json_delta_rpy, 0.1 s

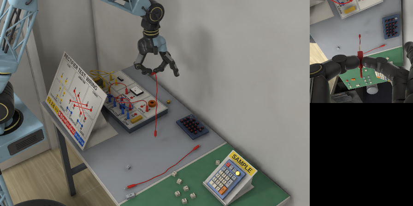R 657 -184 371, -1 -7 -100, 91 -42 2, 3, tips 0 -16 158, 30 94 176, 0 11 161, -30 94 177. Base. Camera -204 -1207 1358, 49 58 -65, 76 -64 1

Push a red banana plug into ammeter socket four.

{"arm": {"grip": 0.00}}
